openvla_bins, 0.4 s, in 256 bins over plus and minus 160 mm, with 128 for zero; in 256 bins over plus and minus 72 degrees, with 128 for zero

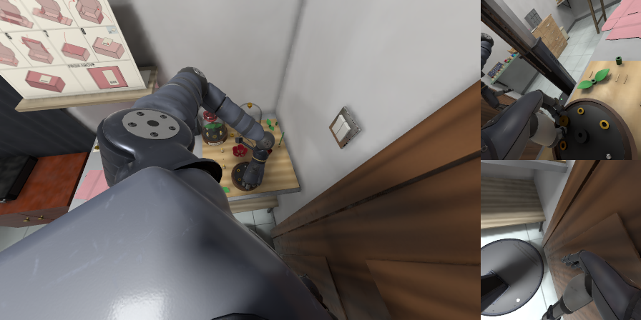R 183 474 571, -34 68 65, 60 -38 71, 96, tips 15 -12 123, 21 106 124, 4 106 125, -13 107 122, -28 104 102. L 38 102 732, 0 50 87, 40 -79 46, 9, tips 10 -34 123, 24 -62 126, 6 -55 123, -10 -43 56, -22 -42 51. Base. Head 51 60. Camera 1537, 0 -50 -87

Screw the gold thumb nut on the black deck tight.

128 128 128 128 128 128 255 128 128 128 128 128 128 128 128 128 128 128 128 128 128 128 127 126 124 128 128 128 37 126 143 132 130 116 131 128 126 128 128 128 128 128 128 128 128 128 128 128 128
